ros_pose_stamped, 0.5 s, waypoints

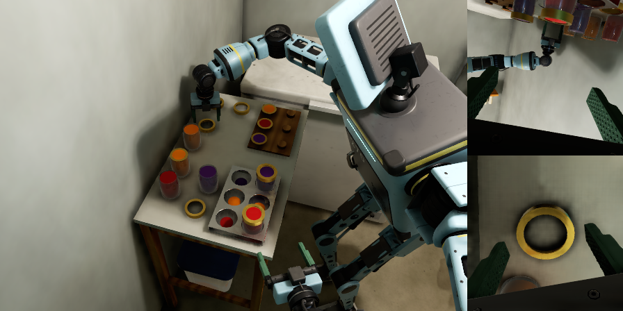R 509 -504 46, 0 -1 -100, -99 12 0, 86. L 439 206 195, 2 -98 -20, 100 2 0, 100. Base. Camera 666 602 1054, -16 -65 -74, -97 23 1
right_pose: {position: {x: 0.5086, y: -0.5039, z: 0.0461}, orientation: {x: 0.664, y: -0.748, z: 0.005, w: 0.003}}
right_gripper: {position: 0.0857}
left_pose: {position: {x: 0.4395, y: 0.2056, z: 0.1948}, orientation: {x: 0.541, y: 0.553, z: -0.442, w: 0.454}}
left_gripper: {position: 0.1001}
base: {forward: 0.0000, left: 0.0000, turn_left: 0.000}

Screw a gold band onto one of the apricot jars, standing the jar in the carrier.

right_pose: {position: {x: 0.5102, y: -0.5006, z: 0.0128}, orientation: {x: 0.663, y: -0.748, z: 0.006, w: 0.003}}
left_pose: {position: {x: 0.4393, y: 0.2058, z: 0.1949}, orientation: {x: 0.541, y: 0.552, z: -0.442, w: 0.455}}
base: {forward: 0.0000, left: -0.0001, turn_left: 0.000}
